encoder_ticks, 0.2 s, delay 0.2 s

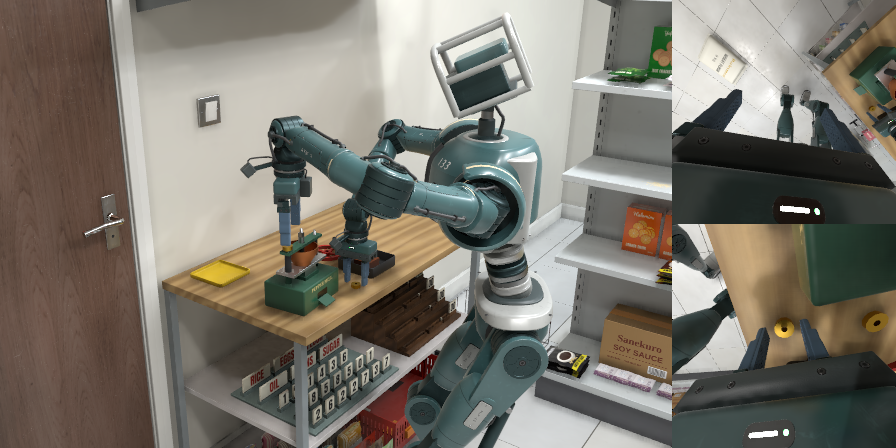R joints 87 53 -122 120 -111 61 7, 342 -222 27, 0 0 -100, 92 -40 0, 44. L joints 121 50 -103 100 112 -97 50, 442 237 354, 0 0 -100, 0 -100 0, 110. Torso joints 412. Base. Camera 184 1636 904, 11 -93 -35, -99 -11 0
3033,2651,658,3414,787,2746,2123,44,3430,2612,874,3190,3319,940,2615,110,412,0,0,2048

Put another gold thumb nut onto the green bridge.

3012,2643,655,3396,769,2730,2126,44,3430,2612,874,3191,3319,940,2615,110,412,0,0,2048
